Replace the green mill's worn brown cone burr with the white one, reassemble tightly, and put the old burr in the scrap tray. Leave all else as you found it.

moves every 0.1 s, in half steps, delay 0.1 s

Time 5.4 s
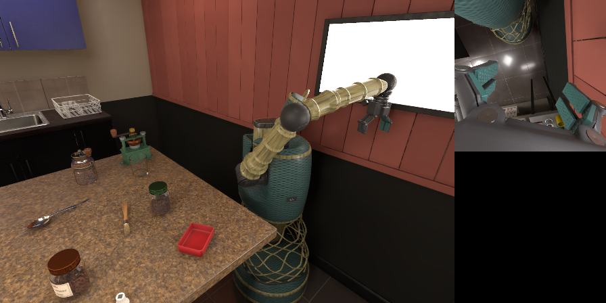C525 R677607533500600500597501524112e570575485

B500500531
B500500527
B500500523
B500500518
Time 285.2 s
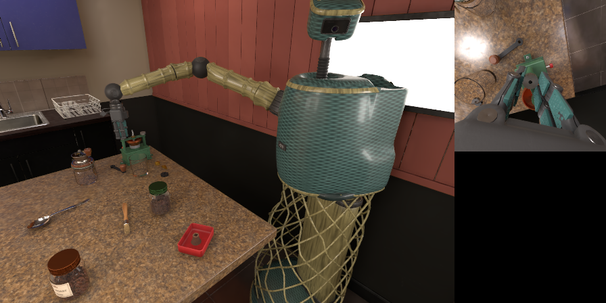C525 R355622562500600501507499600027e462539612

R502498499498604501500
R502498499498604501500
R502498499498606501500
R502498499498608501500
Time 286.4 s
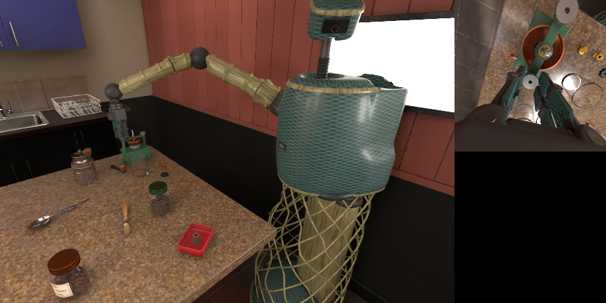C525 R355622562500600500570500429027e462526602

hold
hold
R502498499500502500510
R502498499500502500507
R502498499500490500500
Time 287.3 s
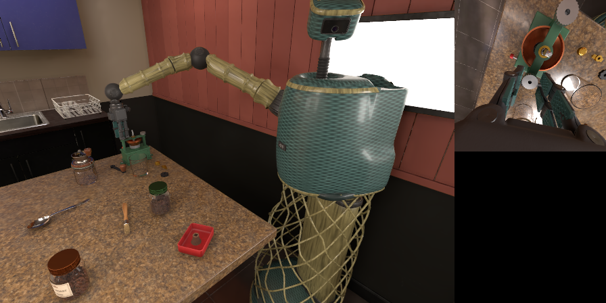C525 R355622562500600500588501452034e463529605

R502498499500390500500
R502500499500390500500
R502498499501392502500e499516514
R502498499501394502500
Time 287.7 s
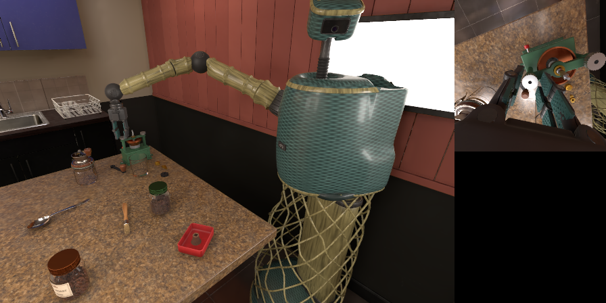C525 R355622562500600500595500531034e462533609

R502498499500394500500
R502500499502396499500
R500500500500396500500
R500500497500396500500
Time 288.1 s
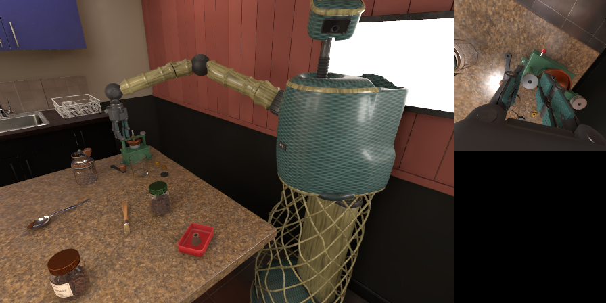C525 R355622562500600500545500589034e462538611

R502498499500396500500
R503498497500396500500
R502500499501396502500
R502498499501396502500
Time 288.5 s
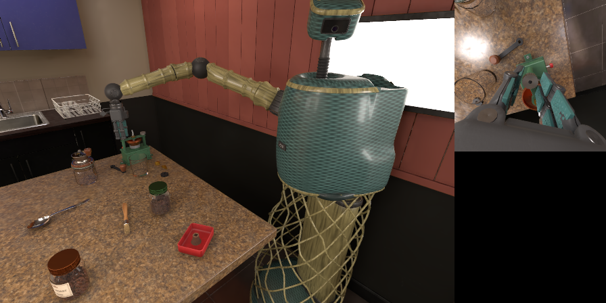C525 R355622562500600500470500595034e462542614

R502498499500396500500
R502500499500398500500
R500500497500396500500
R500498497500414500466
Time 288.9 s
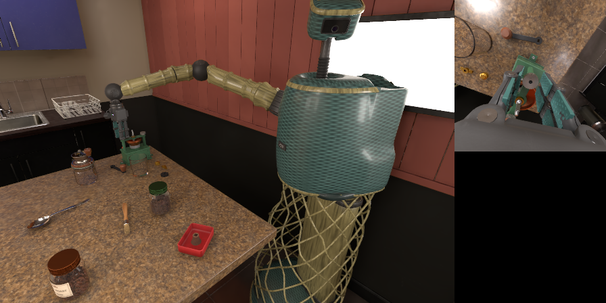C525 R355622562500600500412499547034e462545616

R502498499500452500500
R502498499500490500500
R502498499500514500500
R502498499500540500500
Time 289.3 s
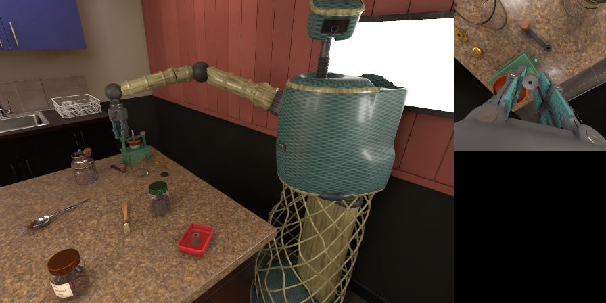C525 R355622562500600500402500521027e462546616

R502498499500572500500
R502498499500594500500
R502498499500602500500
R502498499500604500500
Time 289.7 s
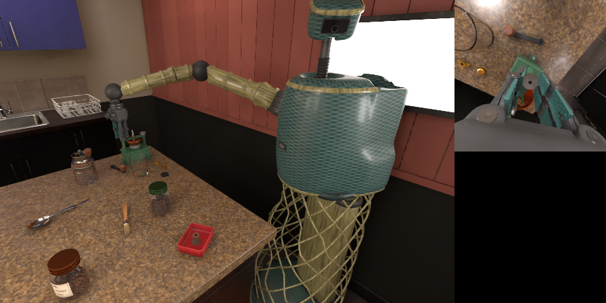C525 R355622562500600500428499569027e462543615

R502498499500604500500
R502498499499604498500
R502498499499604498500
R502498499498606501500
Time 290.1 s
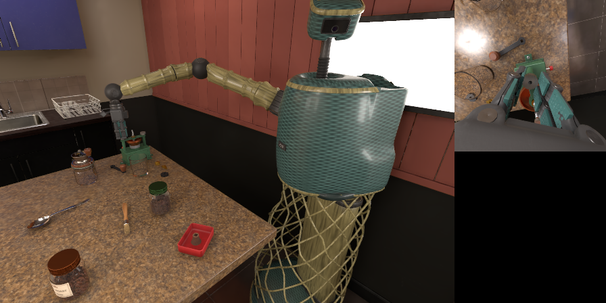C525 R355622562500600501497499600027e462540612

R502498499498604501500
R502498499498604501500
R502498499498604501500
R502498499498604501500e503474485
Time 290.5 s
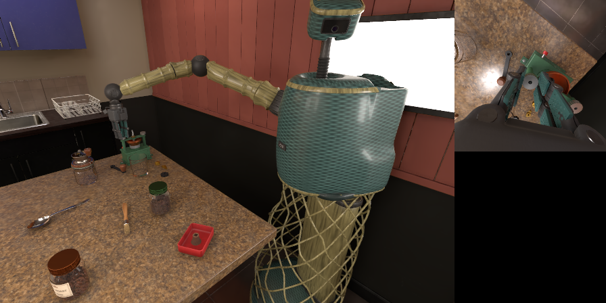C525 R355622562500600501568499573027e462536610

R503498497498606501500
R503498497498608501500
R503498497498608501500
R502498499500608500500
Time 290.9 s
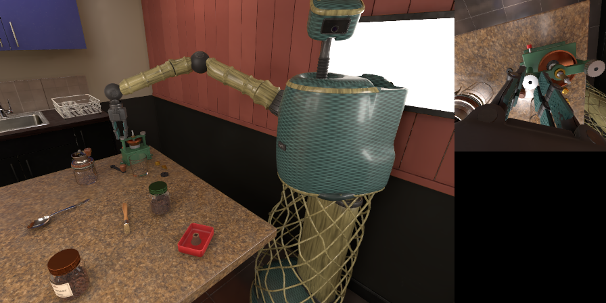C525 R355622562500600500600500502027e462530606

R502498499500610500500
R502498499500606500500
R502498499500572500500
R502498499500530500500
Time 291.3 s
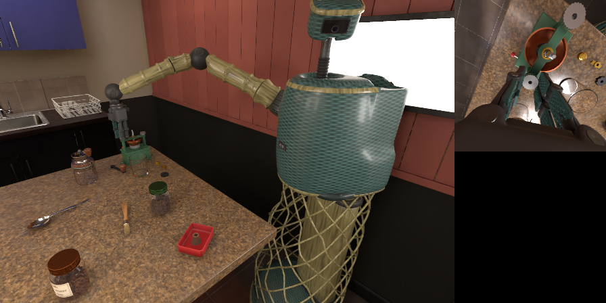C525 R355622562500600500573500432027e462526602

hold
hold
R502498499500502500510
R502498499500502500507
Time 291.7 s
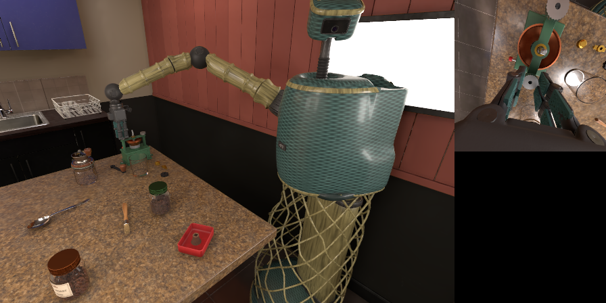C525 R355622562500600500569500427027e462526601

R502498499500490500500
R502498499500472500500
R502500499500440500500
R502500499501408502500
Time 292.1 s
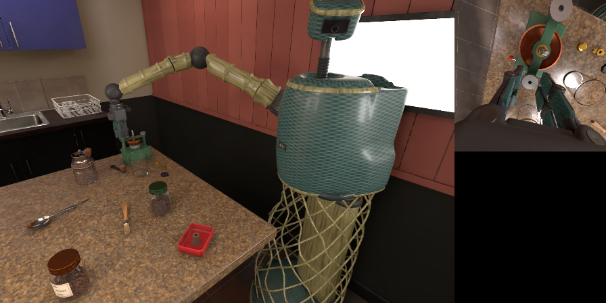C525 R355622562500600500578500438034e462527603

R502500499501394502500
R502498499500392500500
R502498499500390500500
R502500499500390500500
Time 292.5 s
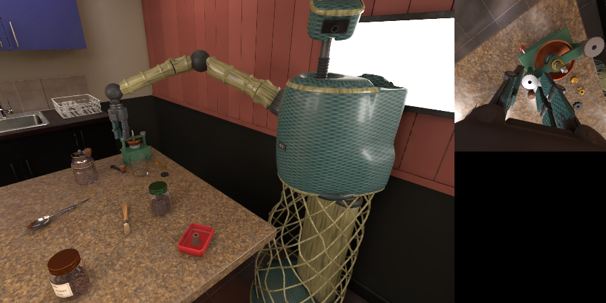C525 R355622562500600500599500511034e462533608

R502500499500392500500
R502500499500396500500
R502498499501396502500
R500498497501396502500
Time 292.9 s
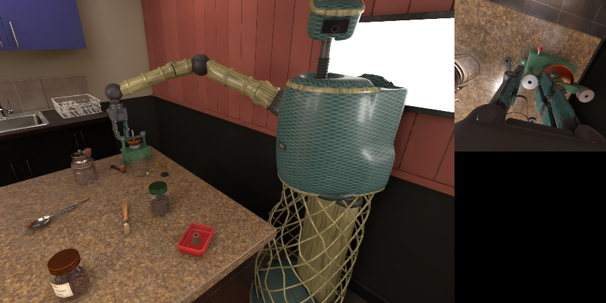C525 R355622562500600500562500579034e462537611

R502498499500396500500
R502498499500396500500
R502500499500396500500
R500500497500396500500
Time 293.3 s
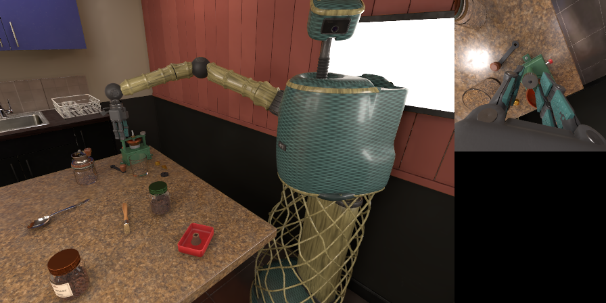C525 R355622562500600500489500599034e462541614

R502498499500396500500
R502498499501396502500
R502500499501396502500
R502500499500396500500
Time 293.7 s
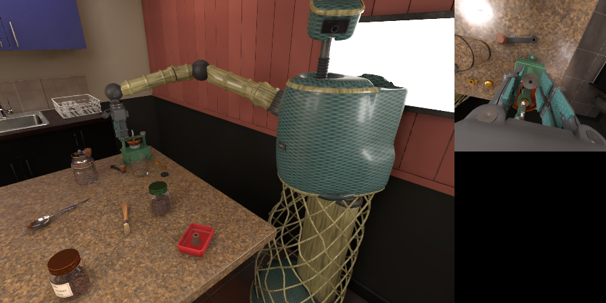C525 R355622562499600500422499563034e462545616

R500498497502416499466
R500498497500454500500
R502498499500490500500
R503500497500514500500
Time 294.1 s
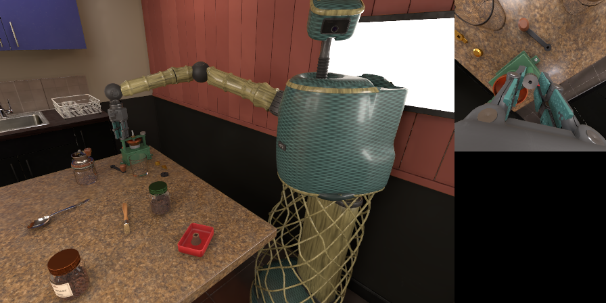C525 R355622562500600500402500519027e462546616

R503500497500540500500
R503500497500572500500
R503500497500596500500
R502500499500604500500
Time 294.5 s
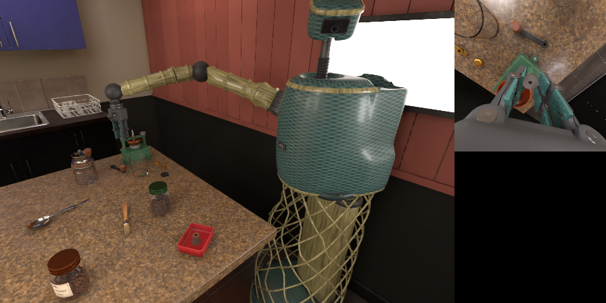C525 R355622562500600500416500554027e462544615

R502500499500606500500
R502500499500606500500
R502500499500604500500
R502500499500604500500
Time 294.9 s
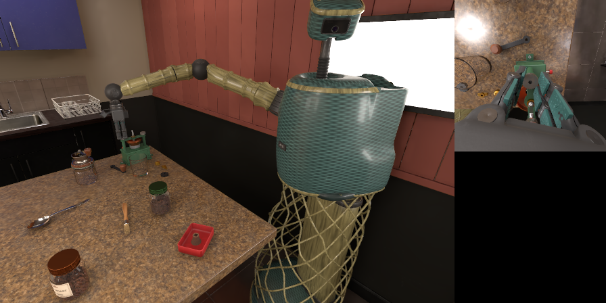C525 R355622562500600501479499598027e462541613

R502500499498604501500
R502500499498604501500e503474487
R502500499498604501500
R502498499498604501500
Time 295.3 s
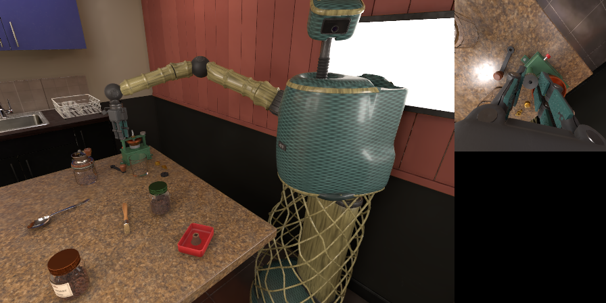C525 R355622562500600501553499585027e462536610

R502498499498604501500
R502498499498606501500
R502498499498608501500
R502498499498608501500
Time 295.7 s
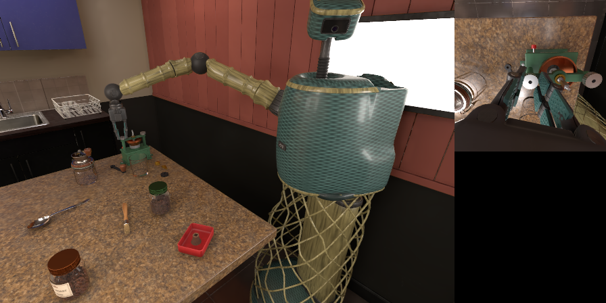C525 R355622562500600500598500522027e462532607

R502498499498608501500
R502498499498608501500
R502498499500606500500
R502498499500574500500
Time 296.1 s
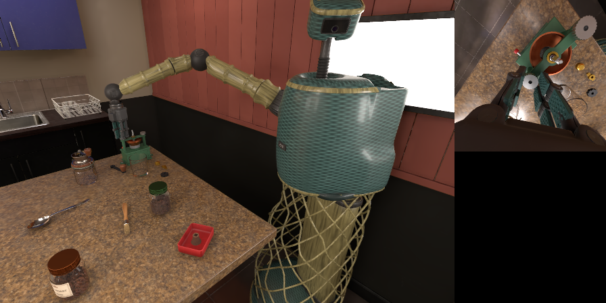C525 R355622562500600500584500445027e462527602

R502498499500530500500
hold
R503498500500500500500
R502498499500500500510
